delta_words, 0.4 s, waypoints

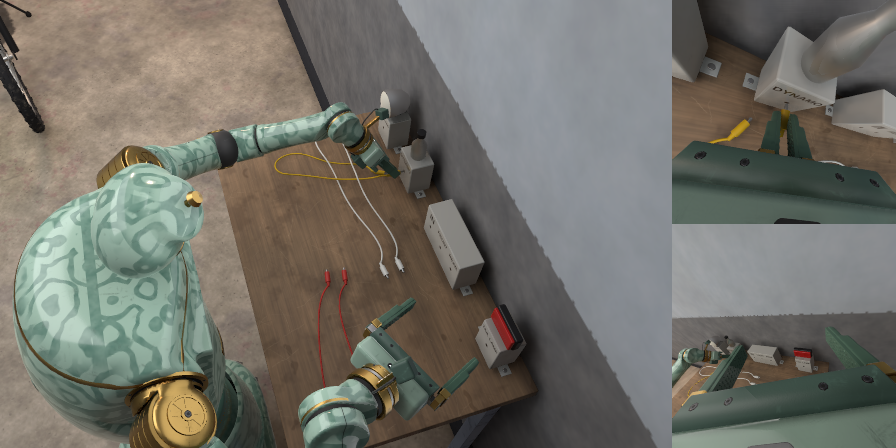R 145 792 331, 71 25 66, 67 4 -74, 110. L 143 1167 928, 65 76 -7, 28 -33 -90, 11. Base. Camera 1226, 0 84 55, 100 0 0

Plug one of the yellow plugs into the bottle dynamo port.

R right 0 L right 10 up 1 away 3 tipaway 0 close 10 B500500500
